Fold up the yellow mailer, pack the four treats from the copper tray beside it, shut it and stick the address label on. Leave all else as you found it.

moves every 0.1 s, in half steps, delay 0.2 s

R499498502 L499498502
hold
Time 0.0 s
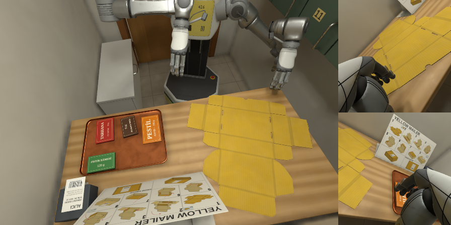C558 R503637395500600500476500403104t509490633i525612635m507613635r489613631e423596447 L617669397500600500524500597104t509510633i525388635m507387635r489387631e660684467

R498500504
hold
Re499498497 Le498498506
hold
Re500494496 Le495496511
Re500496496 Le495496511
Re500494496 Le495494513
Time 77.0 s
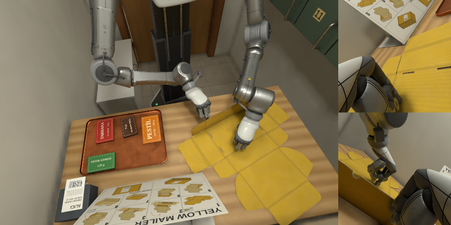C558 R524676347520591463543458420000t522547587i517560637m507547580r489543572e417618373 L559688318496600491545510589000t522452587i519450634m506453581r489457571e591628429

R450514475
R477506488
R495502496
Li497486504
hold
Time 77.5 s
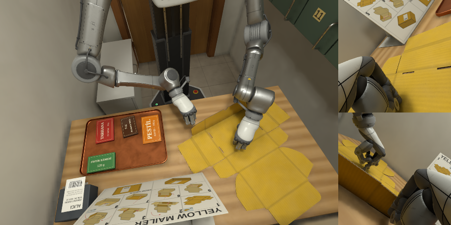C558 R512679342519592467543462418000t522547587i518552635m507547580r489543572e409613372 L559688318496600491545510589000t522453587i519450634m506453581r489457571e591628429

R503498482502498501500
R509492452502494501500 Li497485503
R521488433502490501500e515470454
R536486433505488504500i500499500e527466444
R553486444510486506500i500499500e543468442 Li496484504
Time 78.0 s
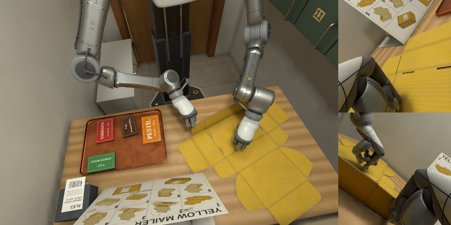C558 R513678335519593468546463419000t522547587i519552634m507547580r489543572e410610367 L559688319496600491545510589000t522452587i519450634m506453581r489457571e591628429

R569486459515486511500i500501500e559470440
R576488479519486512500e569472442
R576490499520488515500e575474449
R570494518519490517500i499503501e577476456
R561496536521490517500i499504502e574476463
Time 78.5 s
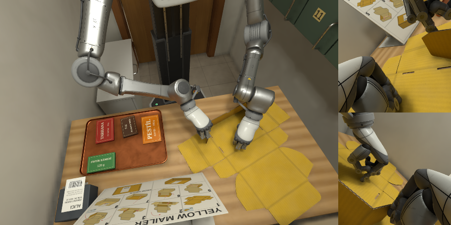C558 R528676325515597481558476422000t522547587i519550634m507547580r489543572e425602352 L559688318496600491545510589000t522452587i519450634m506453581r489457571e591628429

R549500548523490518500i499504502e567478469
R535504556522490520500e560480475 Li496483504
R520508556520492519500i500498499e548484483
R509508551517494516500i500499500e535488488
R502506538511496509500i500497499 Li496483504
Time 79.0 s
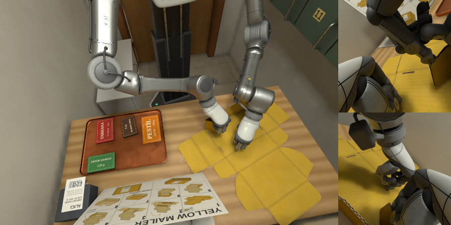C558 R541676337499600501567501425000t522547587i518555635m507547580r489543572e441597345 L559688319496600491545510589000t522452587i519449634m506453581r489457571e591628429

R501504518505498504500
R496492498497500497500
R491474485487500488500i500497499
R478454476480498481500
R466436467476494475500i501497499e425486504
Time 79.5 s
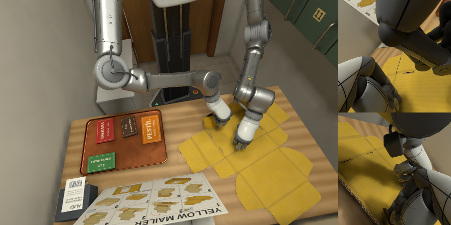C558 R541676342496600505568507427000t522547587i518553635m507547580r489543572e441597345 L559688319496600491545510589000t522452587i519449634m506453581r489457571e591628429

R471444471481494479500
R485472485i500501500
hold
hold
Li497484504
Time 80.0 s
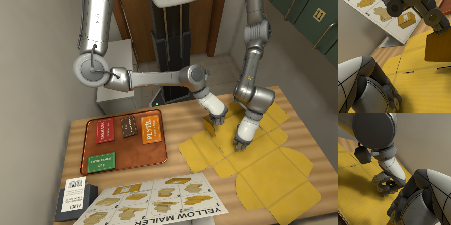C558 R536665336510599490570486430000t522547587i519550634m507547580r489543572e429595346 L559688319496600491545510589000t522452587i519449634m506453581r489457571e591628429

hold
hold
hold
R490496487497498497500 L497484514504498500500
R478492474497496492500 L497450529508496497500
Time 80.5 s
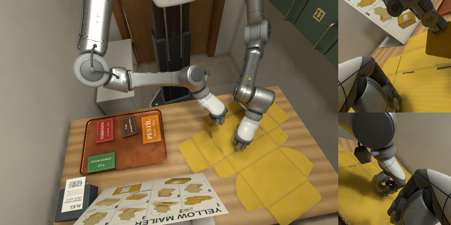C558 R536665336510599491570486430000t522547587i519551634m507547580r489543572e429595346 L559688319496600491545510589000t522452587i519449634m506453581r489457571e591628429

R471486471497496492500 L492440555513490495500i499496501
R471484475497498492500 L490456587518484492500i501508498
R473486476497498492500 L490472602523482492500i502510498
R472490473499496493500 L490482604523482490500i501509498
R473490472499496493500e467482502 L479496599518488492500i501505499
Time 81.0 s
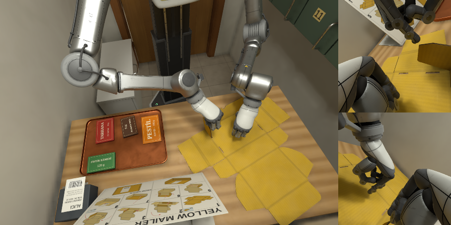C558 R530662329517598488571480432000t522547587i519551634m507547580r489543572e419592347 L558678335501600503536497593000t522452587i517441637m506453581r489457571e591632440

R475490472499496493500e471486503 L469506591513492495500i501505498
R485492483498498495500e481494503 L473506565
Re495500502 L484502539
L493500527
L496500526
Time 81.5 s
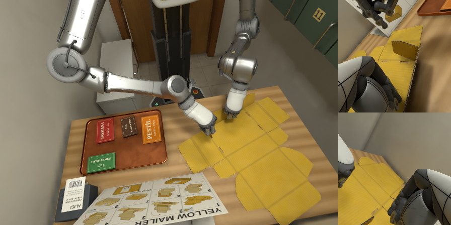C558 R526660324521597488571476434000t522547587i519551634m507547580r489543572e413590348 L553678354504599513529487595000t522452587i519448634m506453581r489457571e587636453

L495500528i499495502
L496500526i500501500
L498496514i499498501
R498500499 L503488503499498502500i500503499
R496504483500500496500 L511454489490494503500
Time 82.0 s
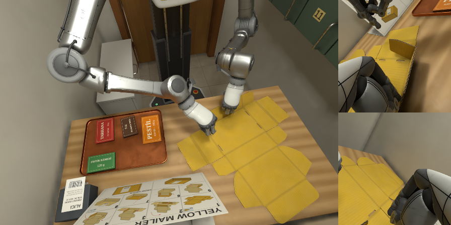C558 R526660324521597488571476434000t522547587i519551634m507547580r489543572e413590348 L552678360504599513529486595000t522452587i518446635m506453581r489457571e587636458

R491506468499498493500 L520424482481488505500i501503499
R488508461499498493500 L542422483475482507500
R489508459499498493500 L566440486475480507500i500501500
R493510460499498493500 L587466488475478507500
R494512461499498493500 L601488492477478508500
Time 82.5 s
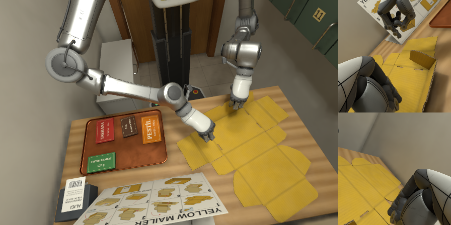C558 R524662315526596487571472435000t522547587i519551634m507547580r489543572e411591350 L560663355499600497518503598000t522452587i519448635m506453581r489457571e589636462

R496518462499498493500e507518509 L606500496477478508500
R500522463 L606502496478480506500
R504524465499500497500 L606502496478480506500
R507526468499500497500 L604506495480480507500
R508528471 L601516492482482506500
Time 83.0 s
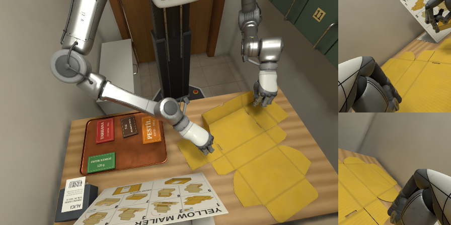C558 R524667305531594487571469437000t522547587i519551634m507547580r489543572e413595352 L587661352494597478499522597000t522452587i519448635m506453581r489457571e595633474

R511530474 L596528488485484505500
R511530472 L587546482490490503500
R512532475 L579558476
R513530473 L573564474498498499500
R510528476 L567562474
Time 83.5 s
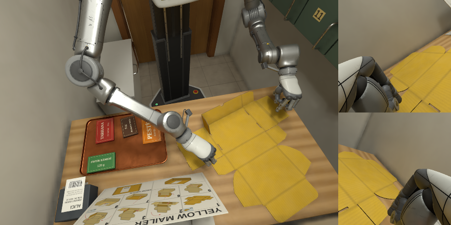C558 R526676297531594487570468437000t522547587i519551634m507547580r489543572e421603354 L610671347493594467487532594000t522452587i519448635m506453581r489457571e601631474

R506516485 L541540484
hold
L499498502
L497498503
hold
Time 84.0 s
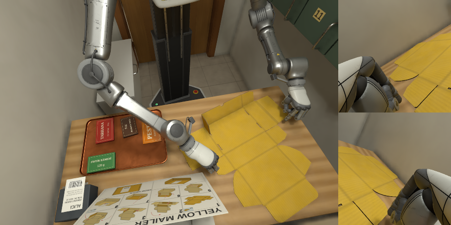C558 R528680294531594487570468437000t522547587i519551634m507547580r489543572e425606356 L620679343493594467487532594000t522452587i519448635m506453581r489457571e606629469

R500500500
L498500499
L498500499
hold
hold
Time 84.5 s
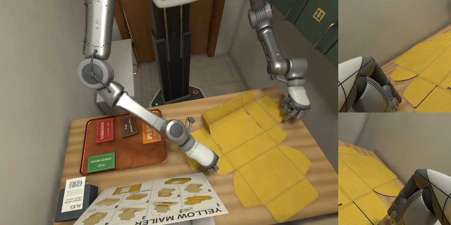C558 R528680293531594487570468437000t522547587i519551634m507547580r489543572e425606356 L620680343493594467487532594000t522452587i519448635m506453581r489457571e605629469

R499526493500502500500 L501528487498502499500
R497552486 L501554477
R499554491500502500500 L499552480500502500500
R501534498 L499532493
R498512504498502499500 L497512501
R496502505i499504502
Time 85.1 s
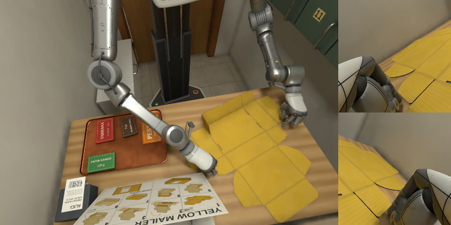C558 R528689291531594487570468436000t522547587i519551634m507547580r489543572e432614362 L620689339493594467488532594000t522452587i519448635m506453581r489457571e605629463

L497500501
R500502500
Ri500500501
R506500502i500499500 L494502498
R510500506i500498499 L487502495
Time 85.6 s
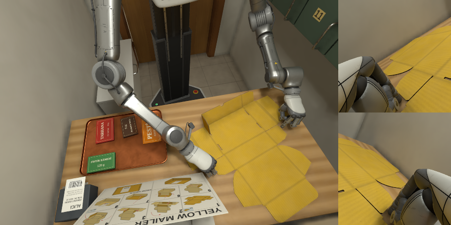C558 R528689292532594486569467436000t522547587i518553635m507547580r489543572e433615363 L620689339493594466488533594000t522452587i519448635m506453581r489457571e604629463

R515498511 L483502493
R515498511 L483502493
Ri500501500
R513500512
R513500512 L484502498i500497501
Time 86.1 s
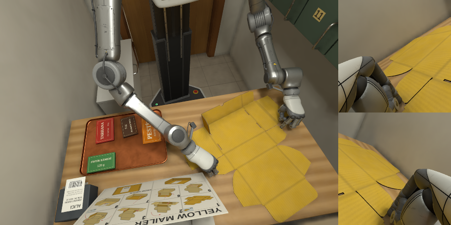C558 R530689292531594485569468435000t522547587i519548633m507547580r489543572e433615362 L619689338494594467488533594000t522452587i519450634m506453581r489457571e602630462

Ri499505502
Ri499506502
hold
Li499496502
R514500512i499507503 L484502496i499495502
R514498512 L483500495
R514496512i499505502 L483496495
R517492511i500502501 L483492493
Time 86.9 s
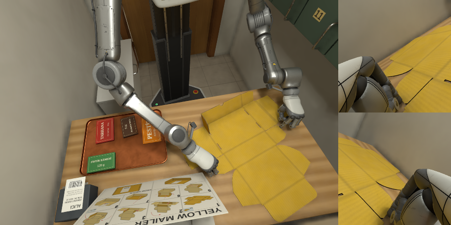C558 R529689292530594485569468435000t522547587i519548633m507547580r489543572e433615362 L618689338494594467488532594000t522452587i519451634m506453581r489457571e602631462

R517486511 L483486493i499493502
R516480513i500502501 L483478493
R517476516504498495500i500502501 L481474494498502504500i499491503
R520472515 L480474492498502506500
R522468515505498493500 L478472491499500508500i498491503
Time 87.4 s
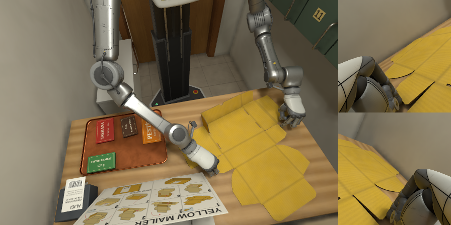C558 R530686292531594486569468435000t522547587i520543630m507547580r489543572e431612360 L618686338494594467488532594000t522452587i519451633m506453581r489457571e603630463

R525470517507498494500 L475470488498500510500i499492503
R529472518508498492500i499506503 L471470486498502510500
R533472520508498492500 L467474484498502510500
R534478523509498493500i498508503 L466480482499500513500
R532486522509500493500 L468486483500500511500i499490502
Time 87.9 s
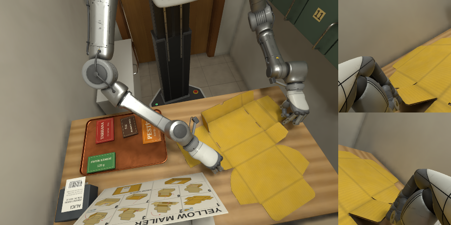C558 R533677294535593490568468434000t522547587i521541629m507547580r489543572e429606355 L614677336488593466486532594000t522452587i519451634m506453581r489457571e604629463

R522498515i498508503 L479500489500502506500
R513508510i499506503 Li498489503
hold
hold
Ri499504503
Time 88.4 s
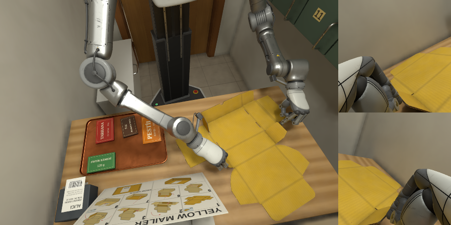C558 R537674296537592493567468433000t522547587i521542629m507547580r489543572e429604353 L611674335484592465485533593000t522453587i519451634m506453581r489457571e604629462

R511510511503500497500 L490510494502500505500i498489503
R515508515511502489500i499504502 L481506488500504515500
R523506518518504483500 L473506482499506523500i498488503
R528508520520504482500i499504502 L471508482499504528500
R534510523519502486500i499503502 L469512481501500524500
R531516524513500490500 L469516481501500518500
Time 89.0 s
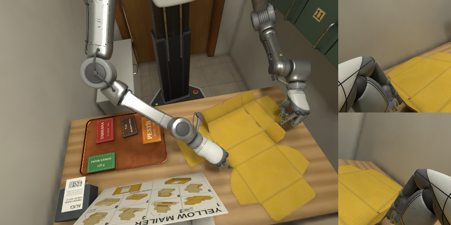C558 R540672297545589500563468429000t522547587i520543630m507547580r489543572e431606354 L607672333472589465484532593000t522453587i519452633m506453581r489457571e609627459

R529520523506498496500 L469520481501502509500i498487504
R525526517498492504500 L475526483502508496500
R521532511492486510500i500502500 L477514482500514489500i498490502
R524518510488482508500 L481508488500516485500i499493501
R521504513488482508500i499502501 L480502492500518485500
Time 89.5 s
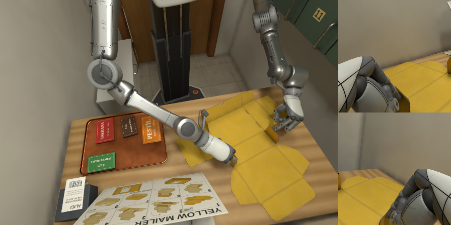C558 R547675302549587508564470429000t522547587i520545632m507547580r489543572e436608355 L600675328464587466485530594000t522452587i517441637m506453581r489457571e608627454

R516502513488484508500i499502501 L479502493499518487500i499496501
R518502509488484508500i500501500 L480502492497516486500i500497501
R518504508486484507500i500499499 L482506491497516486500i500498500
R518506508486484507500 L483508489499518487500i500501500
R515508506488484508500i500501501 L485508489500518485500i500504499
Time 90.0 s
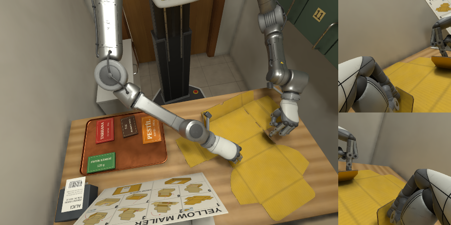C558 R553677304541591505576468444000t522547587i520546632m507547580r489543572e442605351 L595677325471591470503532595000t522452587i517438637m506453581r489457571e612624450

R515510506490482509500i500500501 L484508491500516485500i500505499
R515508506488482508500i500499500 L483508493499516487500i501505499
R514508508488482508500i500498499 L483508493499518487500
R512510507487484505500 L487510495497518486500i501503499
R512512507488484504500 L487512495495516487500i501505498
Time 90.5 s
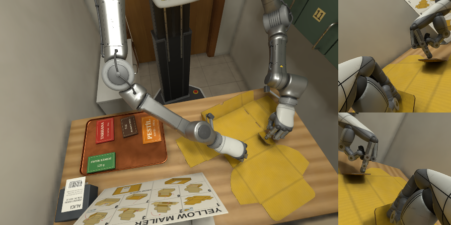C558 R557680305534594500586469460000t522547587i520545632m507547580r489543572e449603349 L592680322479594474522531592000t522452587i518444636m506453581r489457571e616620443

R510514506486484503500i500502500 L487514495495516487500
R508514506488486504500 L487512495496514488500i500501500
R508516508492492503500i499502501 L488516497497508490500
R507514505495498502500 L490516498i499500500
R504510506 L492508499i500502499
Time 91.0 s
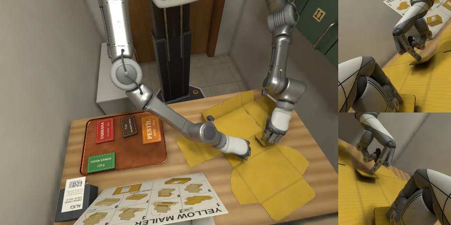C558 R560684306531595494592469476000t522547587i520544631m507547580r489543572e454605351 L589684321486595473538531587000t522452587i519448634m506453581r489457571e617618439

Ri500499500 L496502500i500502499
Li501504498
Ri500499499 Li500503499
hold
Li500502499
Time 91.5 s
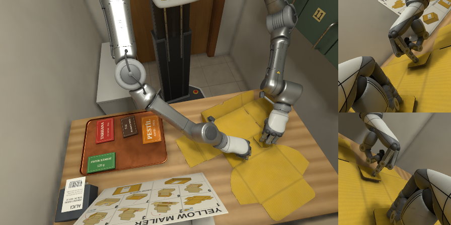C558 R561686306530595493592469477000t522547587i520545632m507547580r489543572e455606352 L588686320487595472539531587000t522452587i519452633m506453581r489457571e616618438

Li500503499
hold
L499496502
R497496501i500499500 Li500499500
L497496503
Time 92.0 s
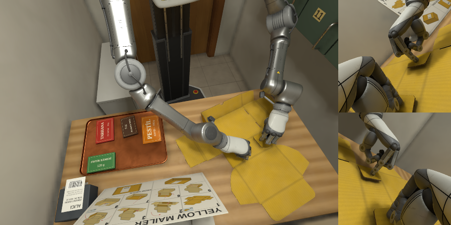C558 R561686306530595493592469476000t522547587i520544631m507547580r489543572e455606352 L588686320487595472539531587000t522453587i519453633m506453581r489457571e616618438

Li500501499
L497498501i499497501
R497496503 L499496502i499496501
R498474506 L497474503i499495501
R496446509 L494446508i500498500
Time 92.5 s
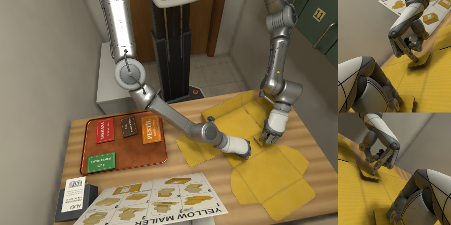C558 R561685306530595493592469476000t522547587i520544631m507547580r489543572e455606352 L588685320487595472539531587000t522453587i519452633m506453581r489457571e616618438

R489420515 L491420518
R477408523i499505502 L492408531
R452424528501506498500i499507503 L507424552499492502500
R422450526503516497500i499507503e414458484 L525450575498484504500
R405468526506522496500i499504502e403472499 L537466589500478506500
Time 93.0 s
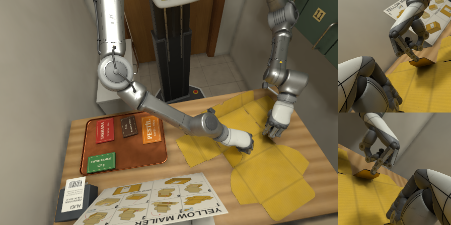C558 R558669310530595492592469476000t522547587i520546632m507547580r489543572e441591341 L587668325488595472539531587000t522453587i519452633m506453581r489457571e620618448

R401470524506524496500i500501501e403478510 L540470592500476506500
R400478522506524496500i500501500 L543478591500474504500
R399484515503524497500 L548484589500474504500
R397498508503524497500 L556498586500476504500
R397510503504524495500i499502501 L562510582498476506500
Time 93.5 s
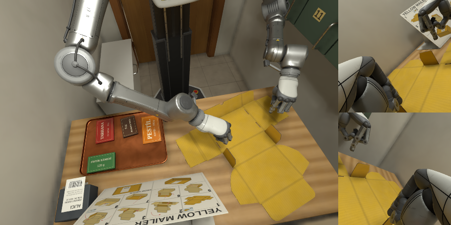C558 R534660316531594489584467457000t522547587i519550634m507547580r489543572e415586345 L598660347489594469518533593000t522453587i519452633m506453581r489457571e617621476

R398520497504524495500e422522559 L565520579498476506500
R398528490503524497500 L567526575498476504500
R403536488503524497500 L567536569500476504500
R409548489502520496500 L565546563500480504500
R429566488502514496500 L553564550499486502500
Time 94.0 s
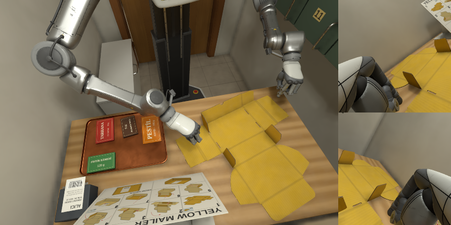C558 R507664315531594485571466439000t522547587i519551634m507547580r489543572e395591360 L615664367492594466496534594000t522453587i519452633m506453581r489457571e612619497

R449580488501508498500 L542578535500492500500
R471562492 L524562516
R488528497 L510526506
R497504501
hold
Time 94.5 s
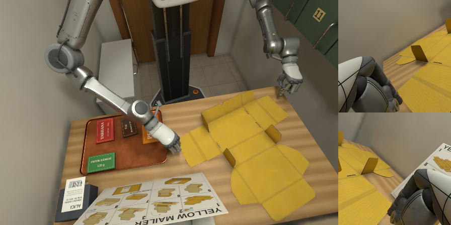C558 R493679312532593484565466432000t522547587i519551634m507547580r489543572e393605376 L626679376493593465487534593000t522453587i519452633m506453581r489457571e610619500

R499500502 L499500502
R502522501 L500522500
R501548503 L500548500
R501552503 L498552499
R501536503 L496536500
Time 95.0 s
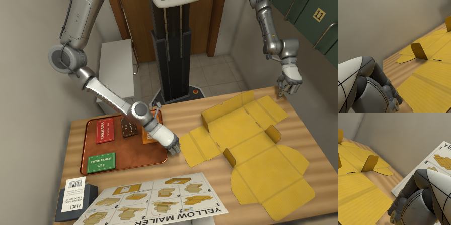C558 R494683312532593483565466432000t522547587i519551634m507547580r489543572e396611380 L626683376493594465487534593000t522453587i519452633m506453581r489457571e609620499

R501516503 L497516501
hold
L499500502
hold
hold
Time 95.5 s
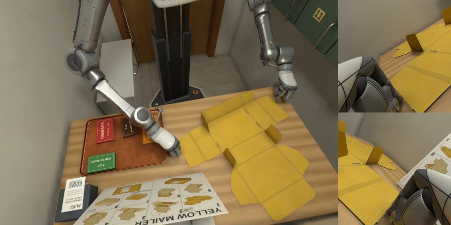C558 R494689312532593483565466432000t522547587i519552635m507547580r489543572e399616385 L626689376493593465487534593000t522453587i519452633m506453581r489457571e608621497

hold
R505500504 L493500497i499497501
R511500509 L487500495
R515498511 L483500493i499496501
R515498511 L485500494i499496501
R517500511 L484500496
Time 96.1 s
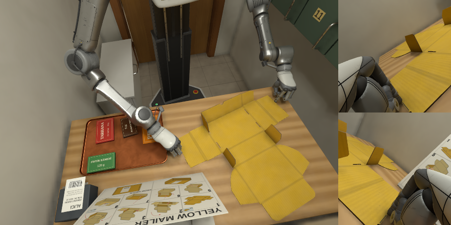C558 R495689313531593483565466432000t522547587i519551634m507547580r489543572e399615384 L624690375494594465487534593000t522453587i519452633m506453581r489457571e607623496

Ri500502501 L484500496
hold
Ri499504501 Li499494502
R514498512i499505502 Li499493502
R513496512 L487496495
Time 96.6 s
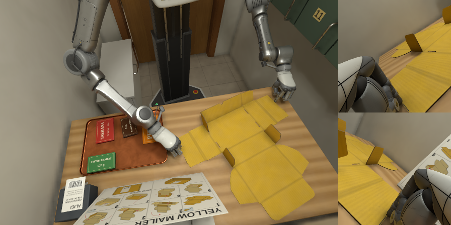C558 R495689312531594482565466432000t522547587i519548633m507547580r489543572e399615383 L624689375494594466487533593000t522453587i519453633m506453581r489457571e606623496

R513492510i499504501 L488490497i498492503
R513486510i499505502 L489484495
R513480510e497480477 L487480495i498490503
R515476511502500496500i499509503e494476474 L487476495i498489503
R518472509504500495500i499507502e494478474 L484474496498500506500
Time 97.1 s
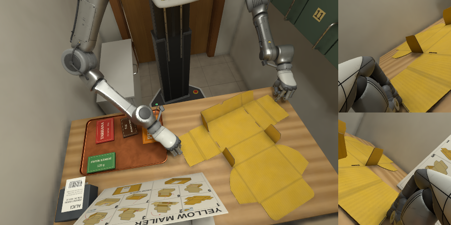C558 R495687313531594482565466432000t522547587i519548633m507547580r489543572e398612381 L624687375494594466487533593000t522452587i519451634m506453581r489457571e606622497

R519470512507498494500i499508503e493478475 L482472492497500507500i498490503
R523466514i499508503 L478470491499502508500i498488503
R528468516507498494500 L473468487498502510500
R532470517508498492500i499509503 L469470485497502512500i499494502
R535472519508498490500i499507502 L467474484499500513500i499494502
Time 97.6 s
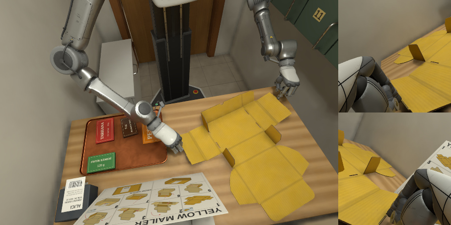C558 R497679314533593485563466431000t522547587i519549634m507547580r489543572e395605374 L622678374490593465486534593000t522452587i518447635m506453581r489457571e608621499

R534474518508500492500i499505502 L468476483500500511500i499496501e489510491
R532474517507500494500i499505501 L469476485499500508500i500503499
R527478518504500495500i500498499 L470478490i501506498
R517486511i501495499 L479486493
L492494499499500502500i500501500
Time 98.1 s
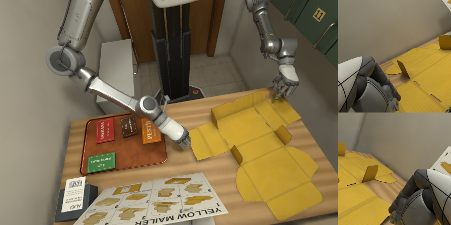C558 R506673318539592491562466429000t522547587i518555636m507547580r489543572e396602370 L613673370483592464483533593000t522452587i518447635m506453581r489457571e605623497

hold
R499498502
hold
Ri500499500
R495504502 L483498489505506498500
R488512504499504502500 L457494467518514494500
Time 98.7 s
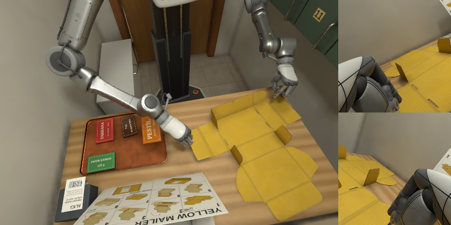C558 R507672318540591491562466429000t522547587i519552635m507547580r489543572e396602369 L612672370482591464483533593000t522452587i519448635m506453581r489457571e605623497

R481518503497508503500 L438490451528518490500
R480520501496508505500e497510512 L431488446531520489500
R480522501496508505500e500510511 L430488445529522488500
R484524502497506503500e502516516 L430490445528522490500
R490526504497504501500e507522520 L426504448528520490500
